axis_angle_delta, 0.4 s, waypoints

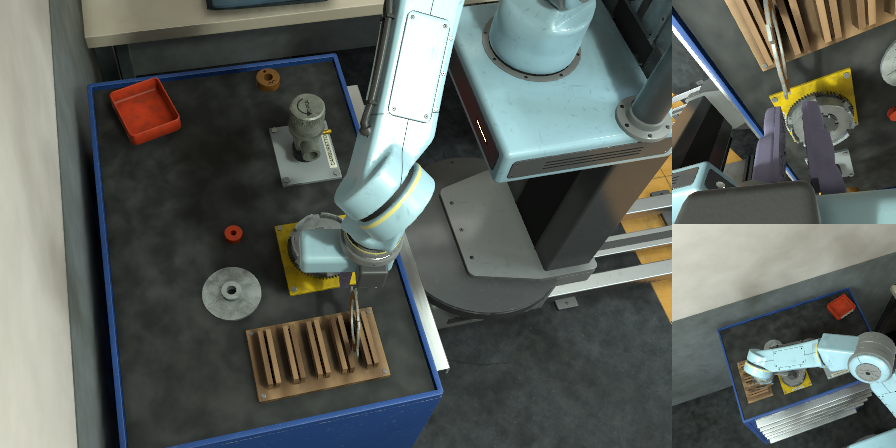R 470 410 118, 2 -1 -100, 99 -16 2, 13. Camera 653 800 935, -18 -49 -85, -97 23 7

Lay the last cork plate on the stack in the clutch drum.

position: 0.1 0.1 -1.7; rotation: 0.52 0.83 0.18 1.2
